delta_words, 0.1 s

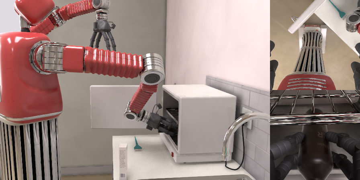R 199 399 1225, 90 42 8, 9 0 -100, 31, tips 19 -24 145, 18 24 145, -18 26 145, -18 -25 145. L -171 -2 1324, 0 100 0, 72 0 -70, 126, tips 18 74 147, 18 -74 147, -18 -74 147, -18 74 147. Camera 506, 0 16 99, 100 0 0

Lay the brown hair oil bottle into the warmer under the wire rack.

R right 0 tipaway 0 open 2t500499500i500501500m500501500r500498500 L right 0 tipaway 0
